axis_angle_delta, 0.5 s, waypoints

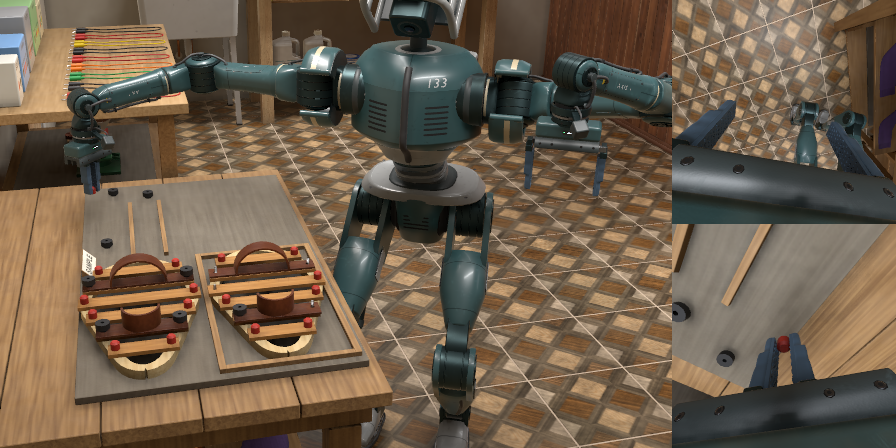R 206 -748 78, 1 -1 -100, 98 -20 1, 15. L 380 342 274, 0 0 -100, 0 -100 0, 110. Base. Camera 1920 356 855, -88 -25 -41, -28 96 0

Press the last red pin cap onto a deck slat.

right position: 7.0 9.7 4.8; rotation: 0.40 0.91 0.03 0.1; gripper: 0.0
left position: 0.0 0.0 0.0; rotation: 0.75 0.65 0.13 0.2
base: 0.0 0.0 0.0
